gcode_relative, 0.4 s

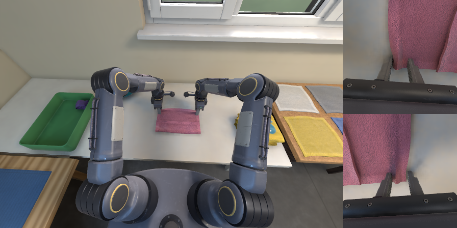R 573 -141 14, -6 0 -100, 100 1 -6, 32. L 569 109 14, -5 -1 -100, -100 -2 5, 31. Base. Head 3 55. Camera 46 4 728, 57 3 -82, 5 -100 0

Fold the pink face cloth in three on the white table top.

T1 G91 G1 X-5.2 Y0.0 Z0.1 A0.0 B0.9 C-0.1 S20.2
T2 G91 G1 X-6.2 Y0.6 Z-0.1 A-0.1 B1.0 C-0.1 S20.5
